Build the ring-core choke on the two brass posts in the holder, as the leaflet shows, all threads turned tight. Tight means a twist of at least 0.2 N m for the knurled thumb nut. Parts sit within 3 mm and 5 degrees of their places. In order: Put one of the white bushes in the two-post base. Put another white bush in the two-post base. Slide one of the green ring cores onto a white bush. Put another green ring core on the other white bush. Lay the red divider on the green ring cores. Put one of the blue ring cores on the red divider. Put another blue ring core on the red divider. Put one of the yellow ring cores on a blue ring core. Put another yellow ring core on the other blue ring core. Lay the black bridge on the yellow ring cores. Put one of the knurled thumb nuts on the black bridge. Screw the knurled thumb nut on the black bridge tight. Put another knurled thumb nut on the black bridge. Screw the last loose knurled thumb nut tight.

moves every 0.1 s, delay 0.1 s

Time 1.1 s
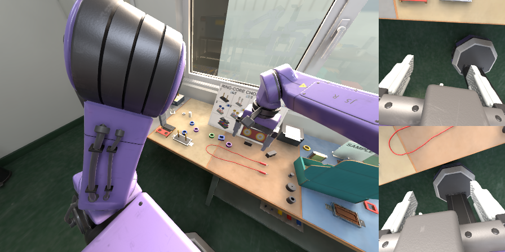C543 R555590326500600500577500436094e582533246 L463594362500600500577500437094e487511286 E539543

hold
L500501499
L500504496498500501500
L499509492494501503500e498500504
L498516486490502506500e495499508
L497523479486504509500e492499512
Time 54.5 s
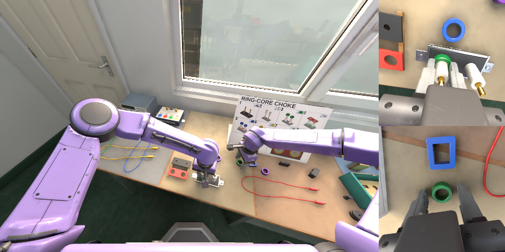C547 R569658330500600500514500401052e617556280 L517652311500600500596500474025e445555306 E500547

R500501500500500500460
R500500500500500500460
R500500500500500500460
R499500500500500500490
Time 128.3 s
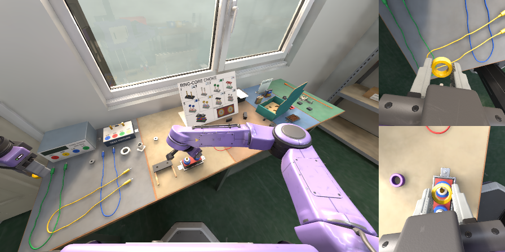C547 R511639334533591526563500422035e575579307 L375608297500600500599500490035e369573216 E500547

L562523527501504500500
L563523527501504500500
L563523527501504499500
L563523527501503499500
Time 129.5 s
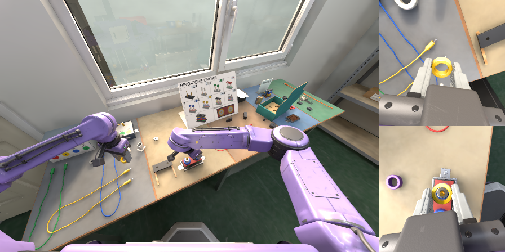C547 R511642334533591526563500422035e575580307 L430629321499600500598500479035e371576262 E500547

hold
hold
hold
hold
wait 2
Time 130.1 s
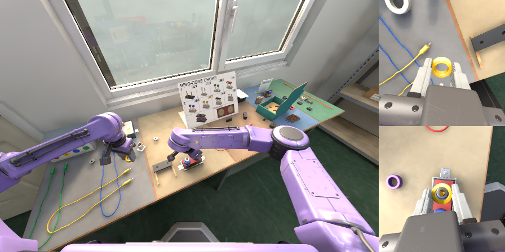C547 R511642335533591526563500422035e575581307 L433630322500600500598500478035e372576265 E500547

L500500499
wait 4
R500502500
R500504500
R500506500e501509499
R500507500e501508499
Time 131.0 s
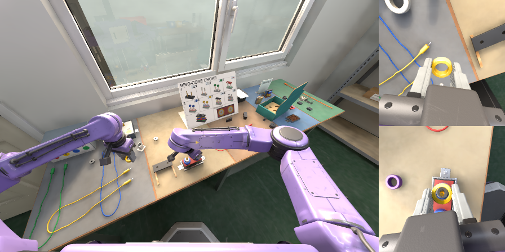C547 R511642335533591526563500422035e575581307 L433630322500600500598500478035e372576265 E500547

R500507500
R500507500 L500499500
R500507500
R500507500
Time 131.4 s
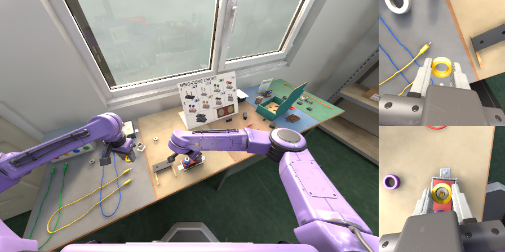C547 R511645335533591526563500422035e575583307 L433630322500600500598500478035e372576265 E500547

hold
R501503500
R500500500
hold
hold
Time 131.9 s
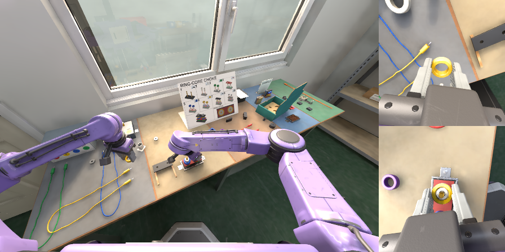C547 R511646335533591527563500422035e575584307 L433630322500600500598500478035e372576265 E500547

hold
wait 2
R501500500500500500510 L510500501
R501498500 L522501502
R501488500 L538502504
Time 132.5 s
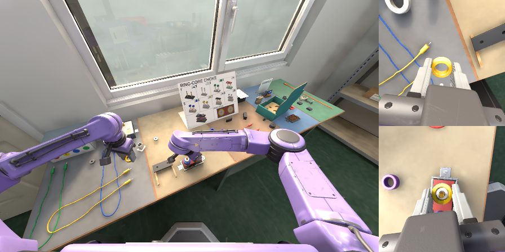C547 R511646335533591526563500422045e575584307 L434630322500600500598500478035e372576265 E500547

R503477499500501501500 L551503505
R516469496498505504500 L560503506e529501547
R532468492496510508500 L564503506e535503549
R551474489495513511503 L567503507e540503549
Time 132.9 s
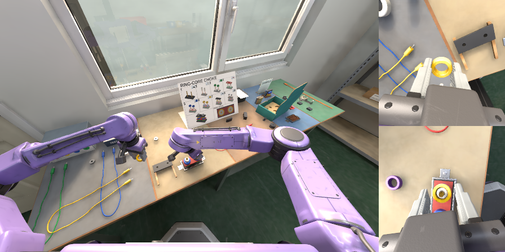C547 R512640334532591526562500421045e577581307 L448631323499600500598501478035e379576276 E500547

R563482486495514512500 L569503507e544502547
R569489484494516512500 L569503507e550502545
R571492483494517513500 L569503506
R571494483493518513500e570511445 L568504506
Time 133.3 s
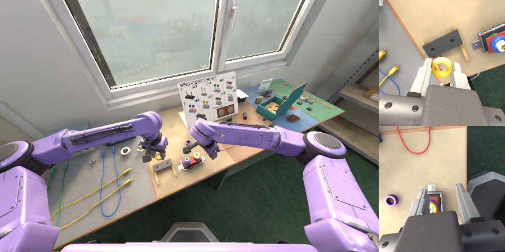C547 R529633331524596517550503413048e597581299 L468632326499600500598501478035e392577292 E500547

R572495483493518514500 L566506506
R571495484493517513503 L560513506e553506526
R567495485494516513500 L551519505e546512519
R555495487495514511500 L534525503
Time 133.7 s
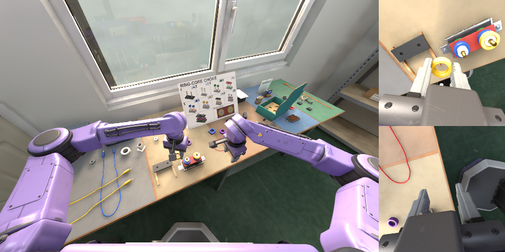C547 R552632325511599506531503405049e619583281 L489634328499600500598501478035e410577303 E500547

R542496490496511508500 L518525502
R525497494 L506519501
R512499497
hold
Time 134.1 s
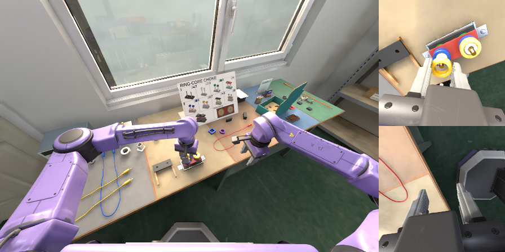C547 R567630322501600501519501402051e628582265 L498642328499600500598501478035e418581306 E500547

hold
hold
hold
L500501500
L500503500
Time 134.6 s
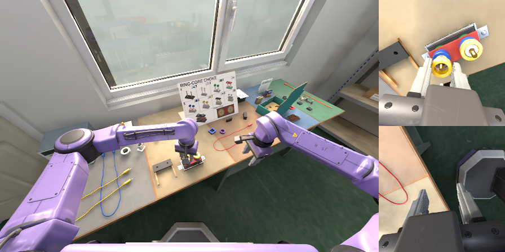C547 R568630322500600500518500402051e629581264 L498643329500600500598500478035e418581306 E500547

L500505501
L500506500
L500507500
L500507500
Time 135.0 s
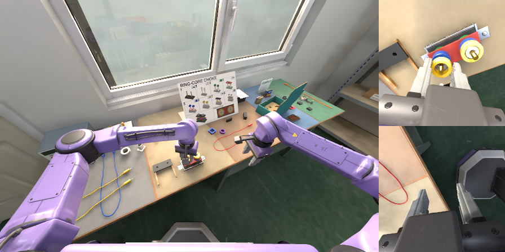C547 R568630322500600500518500402051e629581264 L498644329500600500598500478035e418582306 E500547

L500508500
L500507500e500508499
L500506500
hold
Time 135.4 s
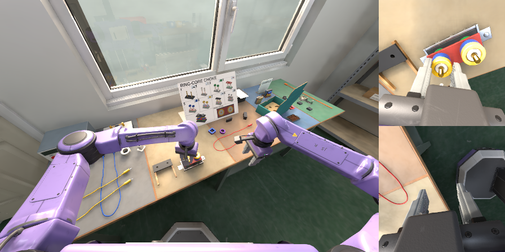C547 R568630322500600500518500402051e629581264 L498647329500600500598500478035e418583306 E500547

L499503500
L500500500
hold
hold
hold
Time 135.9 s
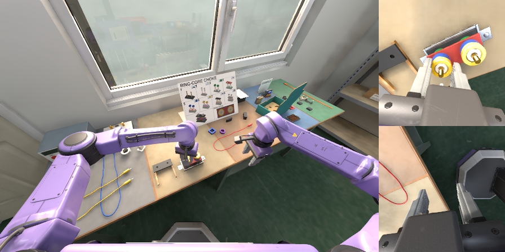C547 R568630322500600500518500402051e629581264 L498647329500600500598500478035e418584306 E500547

hold
hold
L500500500500500500510
L499500500
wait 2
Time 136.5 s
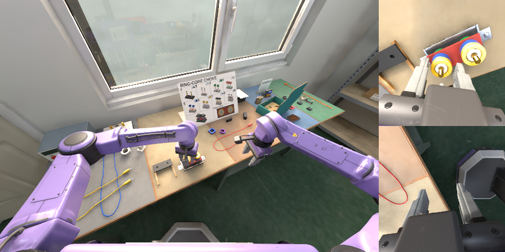C547 R568630322500600500518500402051e629581264 L498647329500600500598500478045e418584305 E500547

L500499500
L500491500
L500480500500501500500
L493473499500509500500
L482472498500520500503e483490495
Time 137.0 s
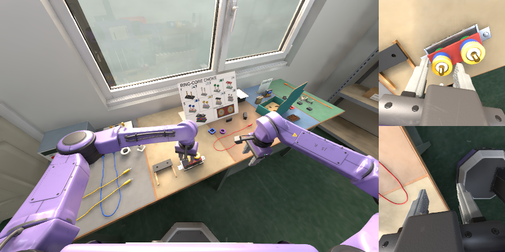C547 R568630322500600500518500402051e629581264 L498644329500600500598500478045e418583306 E500547

L465480497500531500500e467501487
L448491497500539500500e455509479
L437502496500543500500e447513471
L432510496500545500500e446516465
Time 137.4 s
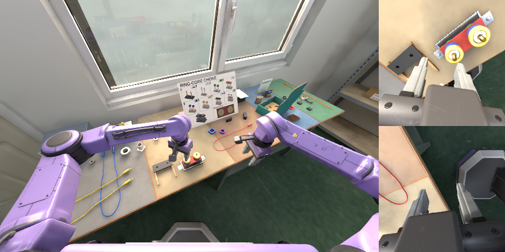C547 R568630322500600500518500402051e629581264 L489637328500600500588500452048e409581302 E500547

L438516495499545501500e451517464
L447521496500543501503e462518467
L463525497500533501500e475517475
L478528498e487515484
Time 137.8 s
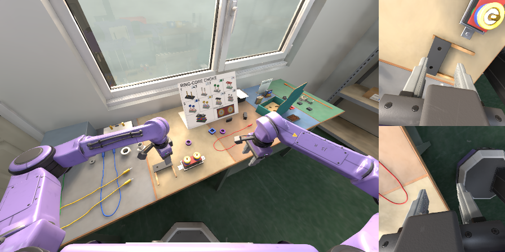C547 R568630322500600500518500402051e629581264 L470641327501600500555500417051e394587292 E500547

L490522499e495511492
hold
L499506500
L500502500
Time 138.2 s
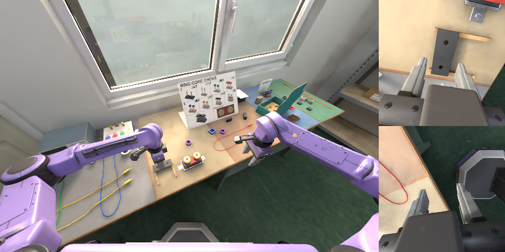C547 R568630322500600500518500402051e629581264 L464649327500600500540500409051e390591288 E500547

hold
hold
L502510499
L504520499
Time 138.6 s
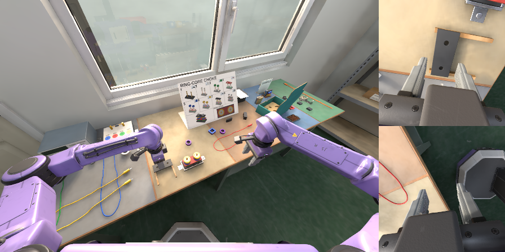C547 R568630322500600500518500402051e629581264 L464649327500600500540500409051e390591288 E500547

L504527499
L502526499
L501519499
hold
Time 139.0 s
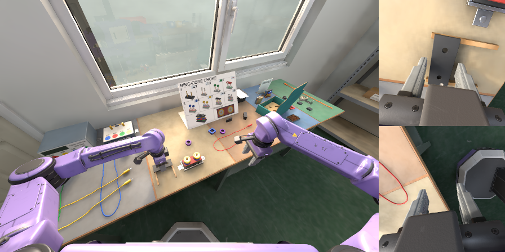C547 R568630322500600500518500402051e629581264 L465657326500600500540500409051e391594288 E500547

hold
L500501500500500500494
hold
L500500500500500500494
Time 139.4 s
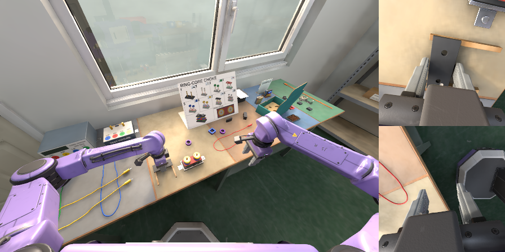C547 R568630322500600500518500402051e629581264 L465659326500600500541500409045e391595288 E500547

hold
L500499500500500500494
hold
hold
hold
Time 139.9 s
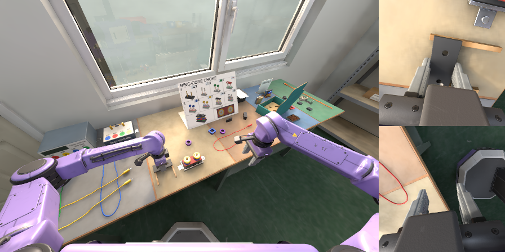C547 R568630322500600500518500402051e629581264 L465659326500600500541500409039e391595288 E500547

L500490500e500499500
L500479500e499494501
L502464501e499486504
L505452503e501479508
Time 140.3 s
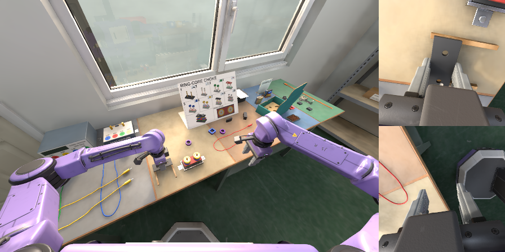C547 R568630322500600500518500402051e629581264 L465655326500600500541500409039e391594288 E500547

L515447509e510476516
L526449514e522476524
L538458521e535479531
L547469527e544484533
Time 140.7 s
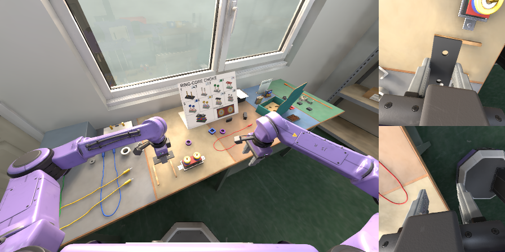C547 R568630322500600500518500402051e629581264 L471639329500600500541500409039e394587292 E500547

L553479530e553489533
L555487532e556495529
L555494531
L550501528
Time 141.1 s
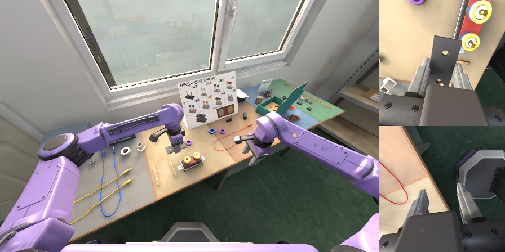C547 R568630322500600500518500402051e629581264 L487632339499600499541499409039e409583302 E500547

L536510520
L521517512
L509515505e510512501
L502510502e504509500
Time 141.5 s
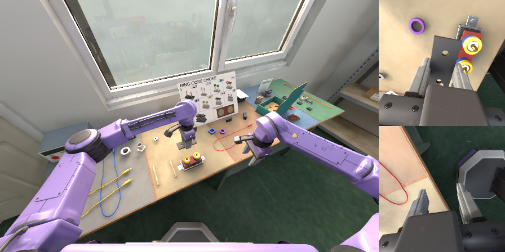C547 R568631322500600500518500402051e629581264 L498635345500600500541500409039e423583307 E500547

hold
hold
hold
L500500500
L500500499
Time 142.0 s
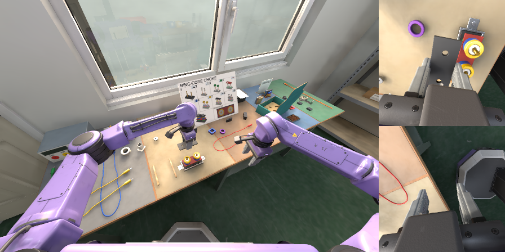C547 R568630322500600500518500402051e629581264 L498637345500600500541500409039e424586307 E500547

L503501491
L507502482
L512503474
L514504469e501502500
L513506470e502504500
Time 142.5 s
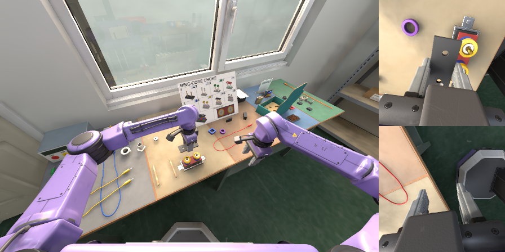C547 R568630322500600500518500402051e629581264 L500637341500600500541500409039e423585307 E500547

L511508474e503505500
L507506483e502503500
hold
L501501496
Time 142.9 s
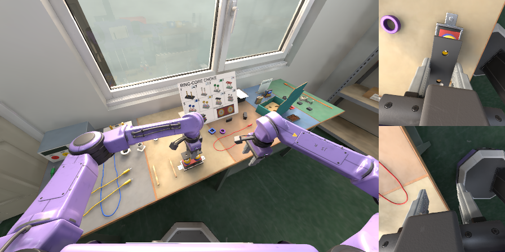C547 R568630322500600500518500402051e629581264 L504639332500600500541500409039e424586307 E500547

hold
hold
hold
L500501500
L500503500
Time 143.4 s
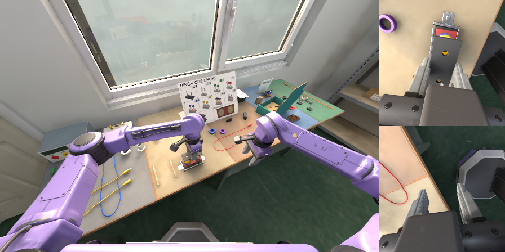C547 R568630322500600500518500402051e629581264 L504640331500600500541500409039e424586307 E500547

L500505500
L500506500
L500506500
L500507500
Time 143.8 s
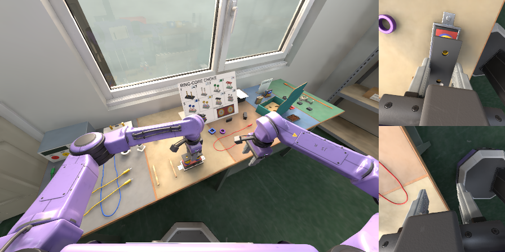C547 R568630322500600500518500402051e629581264 L504641332500600500541500409039e424587307 E500547

L500507500
L500507500
L500506499
L500506499
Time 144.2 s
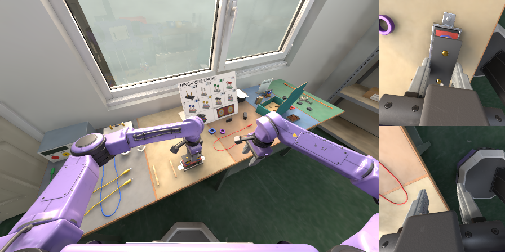C547 R568630322500600500518500402051e629581264 L504643332500600500541500409039e424588306 E500547

L500506500
L500507500
hold
L500504500
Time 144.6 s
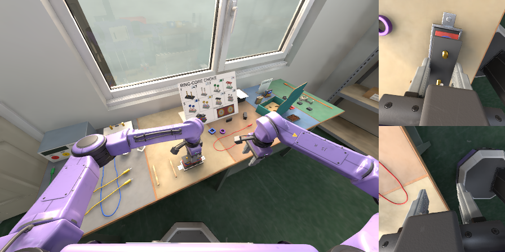C547 R568630322500600500518500402051e629581264 L504645332500600500540500409039e424589306 E500547

hold
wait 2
L500501500500500500510e500505499
L500498500
L500488500
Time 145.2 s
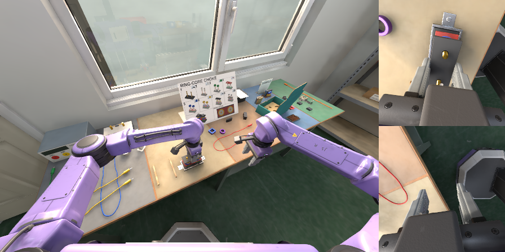C547 R568630322500600500518500402051e629581264 L504645332500600500540500409039e424589306 E500547

L497476502
L483472511e486486499
L466476523e478490496
L451486534e470496492
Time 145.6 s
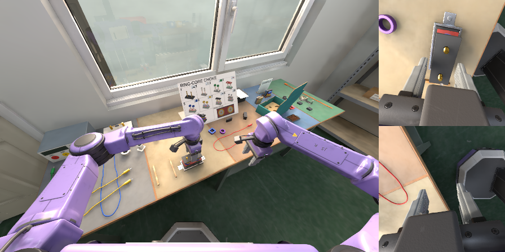C547 R568630322500600500518500402051e629581264 L503640332500600500540500409049e423587307 E500547

L442495541500500500496e467500489
L438501543e469504488
L437504543e472504488
L436505543e475504488
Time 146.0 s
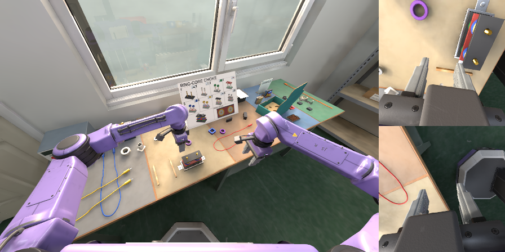C547 R568630322500600500518500402051e629581264 L487637344500600500540500409045e413586303 E500547

L436506543e480504490
L436507544e484504491
L437510543500500500497e489505493
L443518539e494508495
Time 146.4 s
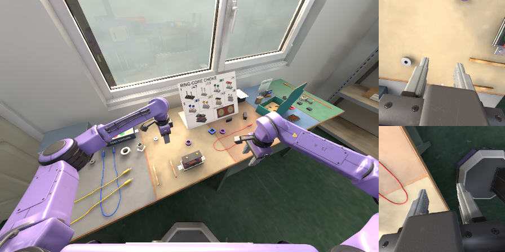C547 R568630322500600500518500402051e629581264 L467639358500600500540500408045e406588300 E500547

L451527533e499512497
L467533522e502515498
L481533513
L493524505
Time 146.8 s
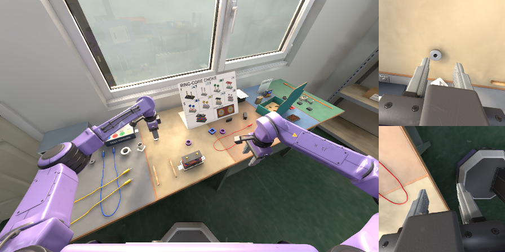C547 R568630322500600500518500402051e629581264 L450646369501600499540499408042e405591299 E500547

hold
hold
hold
hold
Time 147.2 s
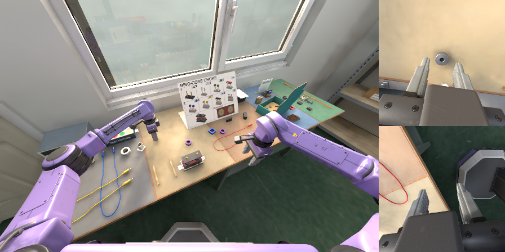C547 R568630322500600500518500402051e629581264 L449651371500600500540500408042e406593298 E500547

L500508501
L501516501
L501522501
L501522500
